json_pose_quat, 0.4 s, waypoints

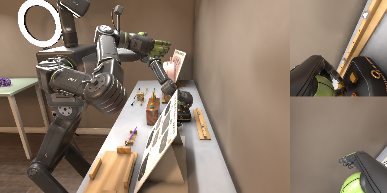R 412 -21 508, 45 89 -2, 82 -43 -38, 96, tips 15 -12 123, 21 106 124, 4 106 125, -13 107 122, -28 104 102. L 557 268 75, -1 60 -80, -100 -3 -1, 4, tips 15 -32 124, 16 -58 126, 6 -44 70, -10 -41 62, -21 -40 56. Base. Camera 476 -870 577, -14 93 -35, 99 13 -5
{"right": {"position": [0.412, -0.021, 0.508], "rotation": [0.476, -0.668, -0.247, -0.516], "gripper": 0.096, "thumb": [0.015, -0.012, 0.123], "index": [0.021, 0.106, 0.124], "middle": [0.004, 0.106, 0.125], "ring": [-0.013, 0.107, 0.122], "little": [-0.028, 0.104, 0.102]}, "left": {"position": [0.557, 0.268, 0.075], "rotation": [0.225, -0.680, 0.660, 0.226], "gripper": 0.004, "thumb": [0.015, -0.032, 0.124], "index": [0.016, -0.058, 0.126], "middle": [0.006, -0.044, 0.070], "ring": [-0.010, -0.041, 0.062], "little": [-0.021, -0.040, 0.056]}, "base": [0.000, 0.000, 0.000]}

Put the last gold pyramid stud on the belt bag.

{"left": {"position": [0.554, 0.294, 0.092], "rotation": [0.158, -0.699, 0.680, 0.159], "gripper": 0.000, "thumb": [0.016, -0.037, 0.123], "index": [0.016, -0.053, 0.124], "middle": [0.006, -0.044, 0.067], "ring": [-0.010, -0.041, 0.060], "little": [-0.021, -0.041, 0.054]}}
